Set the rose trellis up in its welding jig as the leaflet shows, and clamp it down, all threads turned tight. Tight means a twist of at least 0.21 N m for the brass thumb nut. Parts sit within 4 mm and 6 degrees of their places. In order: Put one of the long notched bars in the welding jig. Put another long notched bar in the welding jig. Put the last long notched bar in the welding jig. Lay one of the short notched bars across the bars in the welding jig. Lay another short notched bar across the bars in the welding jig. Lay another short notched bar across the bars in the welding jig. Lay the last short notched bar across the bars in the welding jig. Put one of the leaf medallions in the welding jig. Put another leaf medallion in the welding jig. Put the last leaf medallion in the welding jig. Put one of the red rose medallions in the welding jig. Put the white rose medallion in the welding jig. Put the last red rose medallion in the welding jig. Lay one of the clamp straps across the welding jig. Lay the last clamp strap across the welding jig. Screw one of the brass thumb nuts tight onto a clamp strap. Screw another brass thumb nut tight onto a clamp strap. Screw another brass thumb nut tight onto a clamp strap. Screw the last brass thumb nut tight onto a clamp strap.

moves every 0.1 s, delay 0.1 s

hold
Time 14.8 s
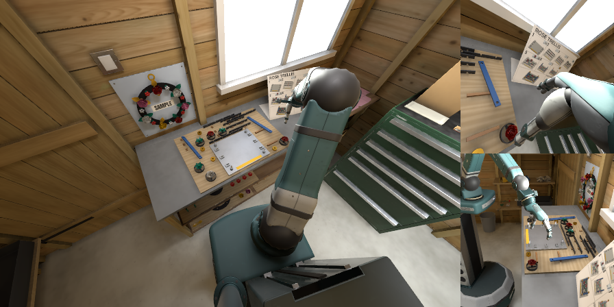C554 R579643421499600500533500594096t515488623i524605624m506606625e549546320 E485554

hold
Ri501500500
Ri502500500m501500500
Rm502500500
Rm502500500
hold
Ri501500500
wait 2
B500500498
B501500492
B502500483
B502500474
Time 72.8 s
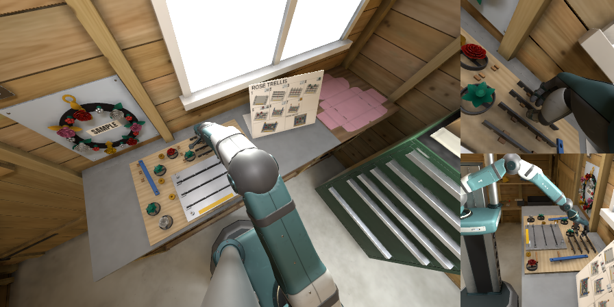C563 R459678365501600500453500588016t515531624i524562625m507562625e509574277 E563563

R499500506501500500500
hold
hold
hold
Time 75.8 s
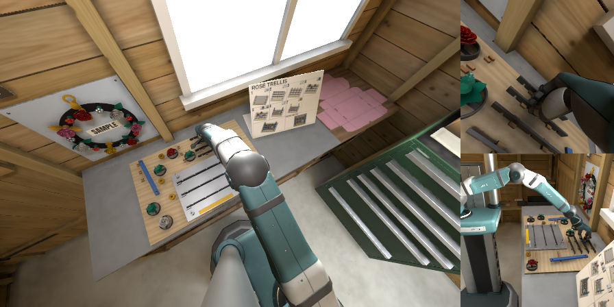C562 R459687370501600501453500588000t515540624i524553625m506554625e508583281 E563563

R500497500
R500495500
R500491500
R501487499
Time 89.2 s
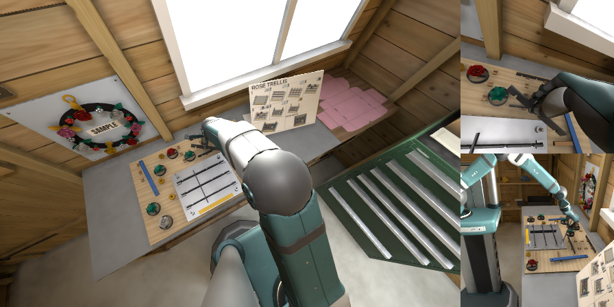C563 R467664345478594473498527596000t515542624i525555626m507555626e515556267 E563563

R508501477487522503500
R507500478487523502500
R507500477487523501500
R507500476488523500500
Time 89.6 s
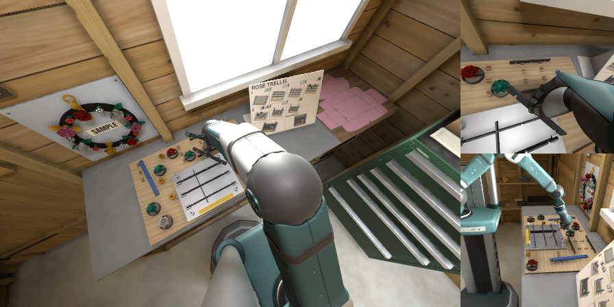C562 R470664335464587466527545585000t515542624i525555626m507555626e516553265 E563563

R507500476489523500500
R507500475489523499500
R507500475489523498500
R507501475489523497500t503519492
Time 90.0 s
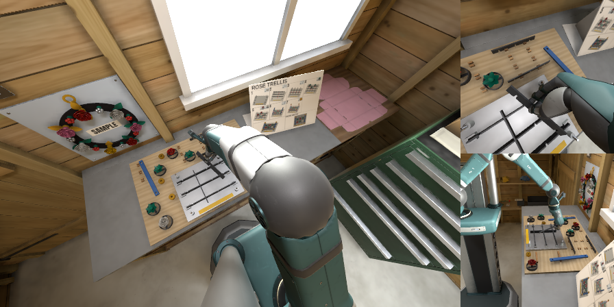C562 R472664325453582466552557564000t515542624i525555625m507555626e517550261 E563563

R506508477490521496500
R505515480492518496500
R503523488495510498500
R501524496
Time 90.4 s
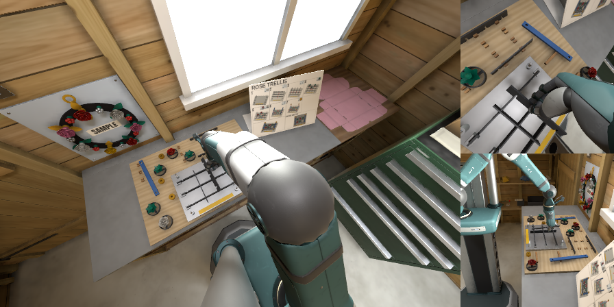C562 R474668316447580471570560539000t515541624i525555625m507555626e516549260 E563563

R500517499500500500500
R500506500500500500500
hold
hold
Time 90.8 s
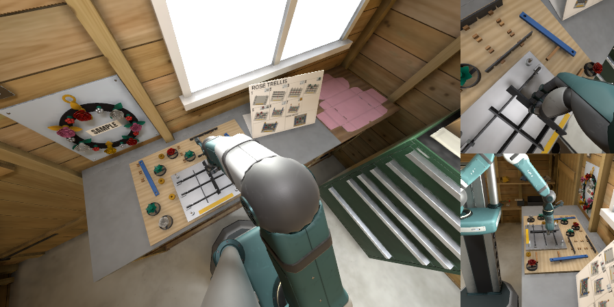C562 R474674316448580471570560538000t515541624i525555625m507555626e514552262 E563563

hold
hold
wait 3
R500509500498500499500
R499517500496500497500
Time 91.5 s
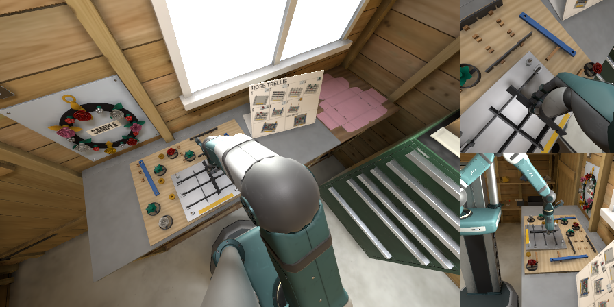C562 R474674316448580471570560538000t515541624i525555625m507555626e514552262 E563563

R499518500496500498500
R500512500498500499500
R501508499
R500507499
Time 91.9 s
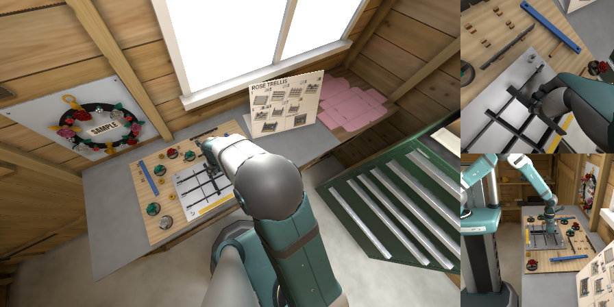C563 R474680316450580467572560536000t515541624i525555625m507555626e512557266 E563563

R500507500
R500506500
hold
hold
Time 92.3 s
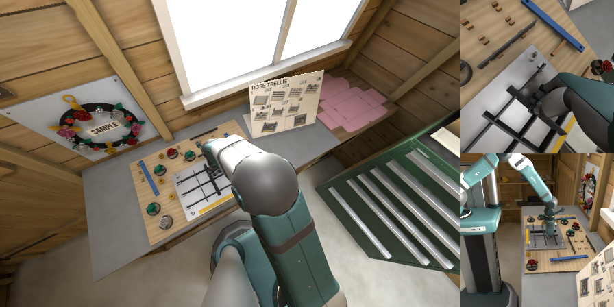C562 R474683316450580467572560536000t515541624i525555625m507555626e511559267 E563563

hold
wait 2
Rt502510497i498495498m499494497
Rt500499500i500499500m500499500
Rt500498500i500502500m500502500
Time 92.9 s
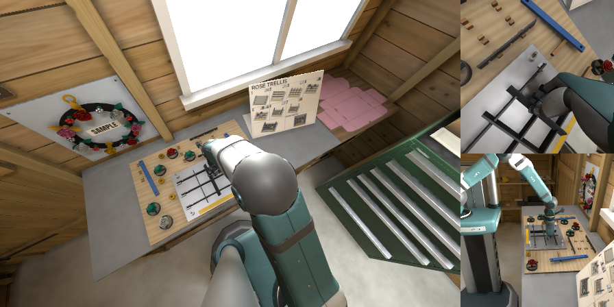C562 R474683316450580467572560536000t515541625i524555625m507555626e511559268 E563563

Rt500496500i500504500m500504500
Rt500493499i500508499m500507499
Rt500492500
Rt500495500i500503500m500503500
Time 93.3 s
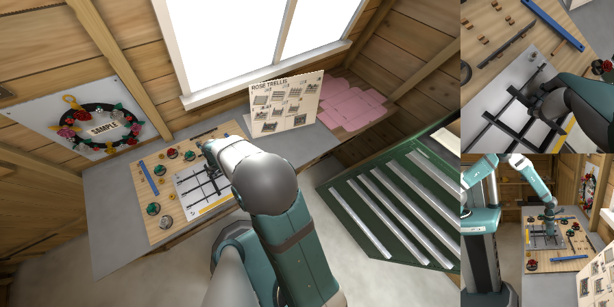C562 R474684316450580467572560536010t515535624i524560625m507560625e511559268 E563563

hold
Rm499499500
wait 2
R499499499
R498497499
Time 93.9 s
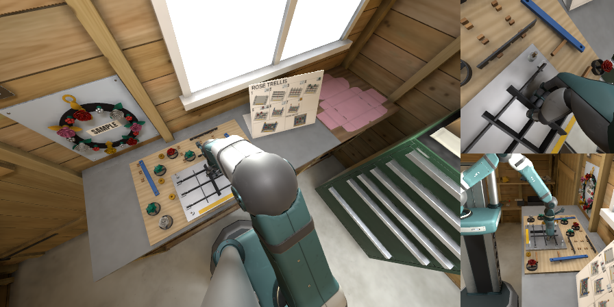C562 R474684316450580467572560536015t515532625i524561625m506562625e511559268 E563563

R498495499
R499494499
R500494499
R500490501500498500500i500501500m500501500
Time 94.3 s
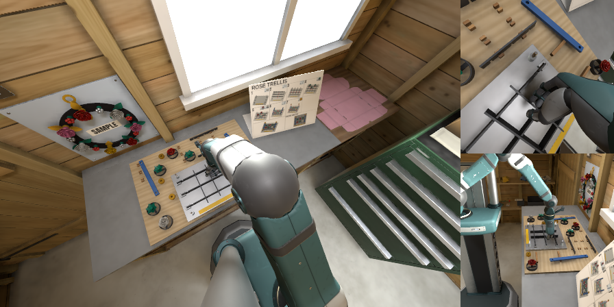C562 R473682315450580467572560536015t515532625i524561625m506562625e511558267 E563563

R499483504501494501500
R498483511505488503500
R498490518509480505500
R498497523511474505500
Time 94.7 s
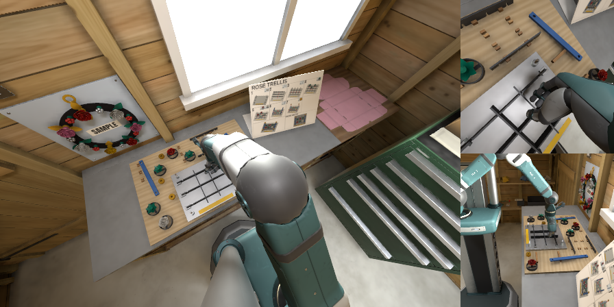C562 R473676318451580464565560546015t515532625i524562625m506562625e513555265 E563563

R497499525513472504500
R496499524514472503500
R496499523514472502500
R496499523515472501500
